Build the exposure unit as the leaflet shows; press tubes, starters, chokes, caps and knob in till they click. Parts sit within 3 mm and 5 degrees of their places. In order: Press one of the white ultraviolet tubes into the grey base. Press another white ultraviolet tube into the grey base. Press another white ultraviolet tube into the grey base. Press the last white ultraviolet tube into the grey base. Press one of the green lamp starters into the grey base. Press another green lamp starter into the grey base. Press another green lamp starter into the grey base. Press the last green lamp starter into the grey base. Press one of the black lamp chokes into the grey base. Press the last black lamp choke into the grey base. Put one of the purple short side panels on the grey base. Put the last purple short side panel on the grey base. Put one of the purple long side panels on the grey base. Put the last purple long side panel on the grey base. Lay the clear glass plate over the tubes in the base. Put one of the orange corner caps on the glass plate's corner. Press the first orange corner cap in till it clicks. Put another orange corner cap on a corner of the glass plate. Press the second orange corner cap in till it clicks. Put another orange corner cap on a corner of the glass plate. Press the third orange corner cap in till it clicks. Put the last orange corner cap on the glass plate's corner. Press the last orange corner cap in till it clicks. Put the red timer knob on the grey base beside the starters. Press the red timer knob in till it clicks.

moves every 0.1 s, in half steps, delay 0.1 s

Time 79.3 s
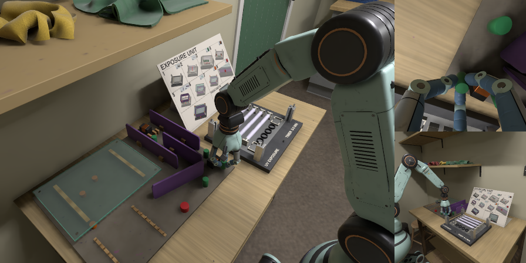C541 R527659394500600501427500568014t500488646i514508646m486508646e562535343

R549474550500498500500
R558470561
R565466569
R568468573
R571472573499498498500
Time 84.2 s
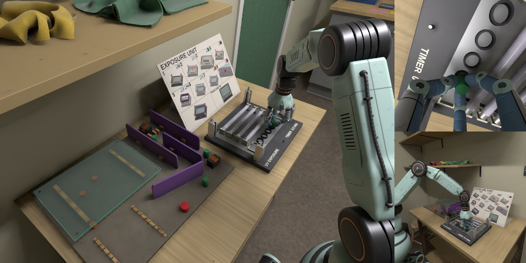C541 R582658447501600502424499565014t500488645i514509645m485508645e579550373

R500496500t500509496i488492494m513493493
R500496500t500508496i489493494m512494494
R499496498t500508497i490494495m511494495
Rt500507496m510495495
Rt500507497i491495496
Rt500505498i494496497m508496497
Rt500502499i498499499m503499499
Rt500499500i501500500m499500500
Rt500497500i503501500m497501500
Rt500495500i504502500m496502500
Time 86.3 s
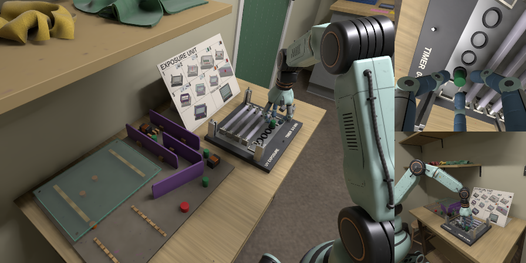C541 R581652447501600502424499565036t500474646i522513646m477513647e579547371

R449470467500502500500
R439468452500504500500
R431470438498506501500
R427474431498508501500
R427482425498508501500
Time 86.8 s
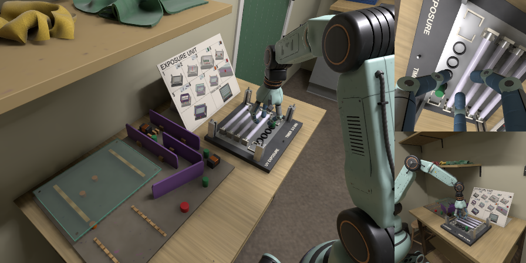C541 R565644434501600502427499568036t500474646i522513646m477513647e574540360

R428490419498508501500
R430496418498508501500
R430500418497508500500
R428504417497508500500
R430510418498508501500
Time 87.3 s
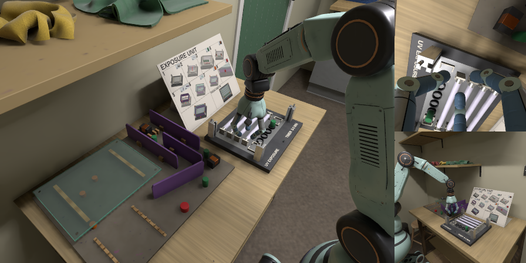C541 R545643412501600502432499573036t500474646i522513646m477513647e570533345

R431514420498508501500
R428518419498508501500
R426520421497508503500
R427520428497506503500
R432520434498506501500
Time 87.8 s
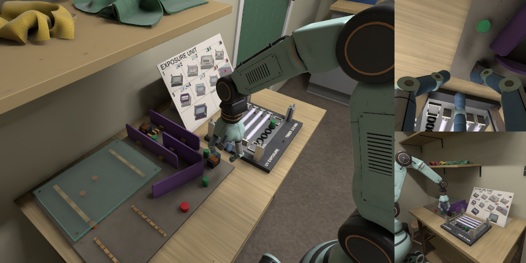C541 R526647390500600501438499578036t500474646i522513646m477513647e567531336

R438520445
R449518457
R460516468
R472512479
R487506490
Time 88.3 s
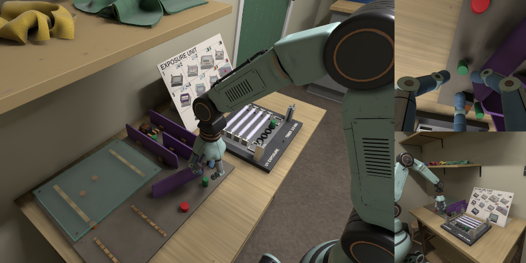C541 R512652378500600501440500580036t500474646i522513646m477513647e561533335

R496502498
hold
hold
R501512502
R501524502
R501530502
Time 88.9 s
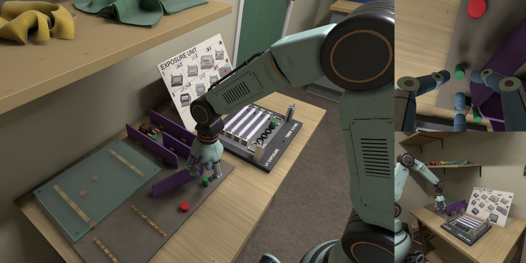C541 R511653377500600500440499580036t500474646i522513646m477513647e560533336

R500530500
R502526499
R502520499
R500510500
hold
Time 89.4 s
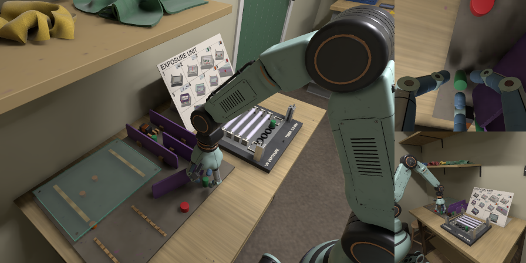C541 R511660377500600500439500580036t500474646i522513646m477513647e557536339

hold
R500500500t500505500i497498500m504498500
hold
Rt500505500i497498500m504498500
Rt500505500i496498500m504498500
Rt500505500m504498500
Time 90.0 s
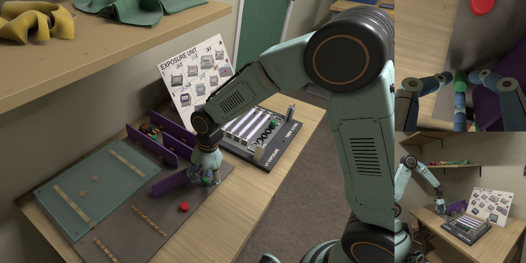C541 R511661377500600500439500580028t500479646i519511646m481511647e556536339

Rt500505500i496498500m504498500
Rt500505500i496498500m505497500
Rt500505500i496498500
Rt500504498i496497498m505497497
Rt500511493i486491491m515491490
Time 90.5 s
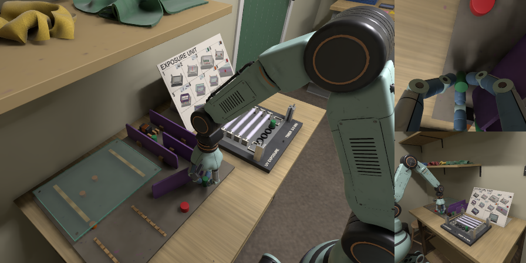C541 R511661377500600500439500580018t500485647i516509647m485509647e556536339

Rt500518489i477486484m524486483
Rt500520488i475486482m525486482
Ri476486484
Rt500519489
hold
hold
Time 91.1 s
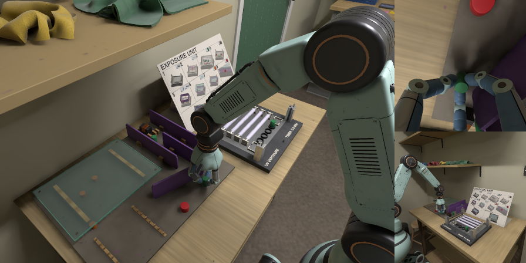C541 R511661377500600500439500580014t500487645i514508645m486507646e556536339

R500492500
R501486502
R512484508500494500500
R525486518500486500500
R543484530500482500500
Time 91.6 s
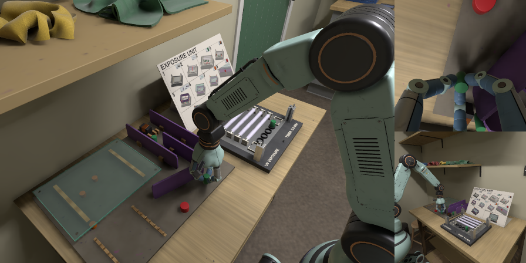C541 R512658378500600500437499577014t500487645i514508645m486507646e558535338

R556480542499482498500
R568474558499480498500
R575472568500476500500
R575472575500476500500
R574474579500476500500
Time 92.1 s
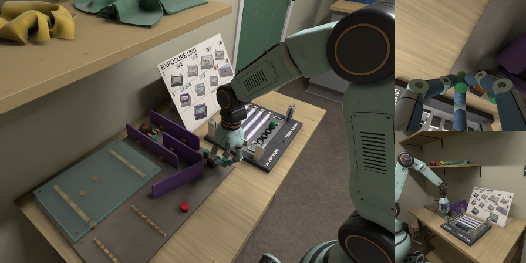C541 R530652393499600500423500563014t500487645i514508645m486507646e565532339

R572478581502478499500
R573482582500478497500
R575490584500476497500
R573496585502476499500
R573504582502478499500
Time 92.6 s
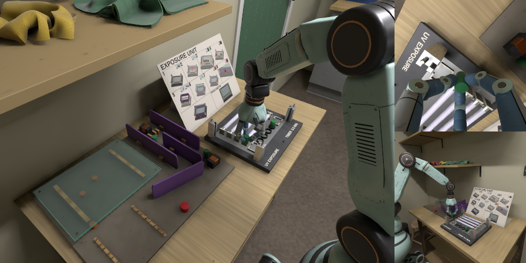C541 R550647415500600499411501545014t500487645i514508645m486507646e569534347

R575510578502480499500
R575518575502480499500
R571522571500482500500
R561524558500484500500i476487483m525487483
R553522545502484499500
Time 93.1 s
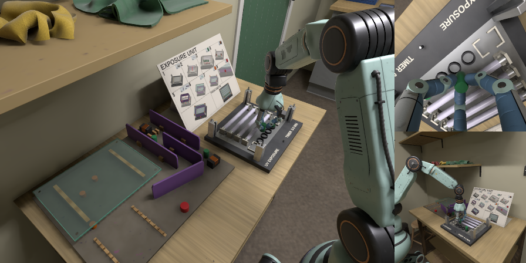C541 R570651435500600499404500528014t500487645i514508645m486507646e574541362

R536518528502486499500
R521514516502490499500
R509506508
R503502503
hold
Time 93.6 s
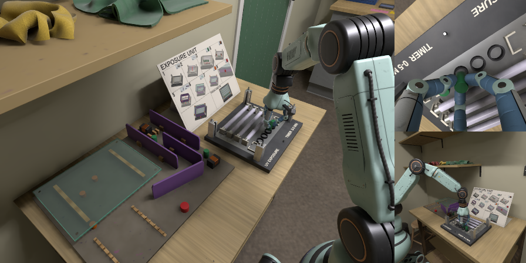C541 R577654441501600499402501519014t500487645i514508645m486508646e577546369

hold
R499500498502500499500
R497502497503500497500
R497504497
R499506498
R500508500
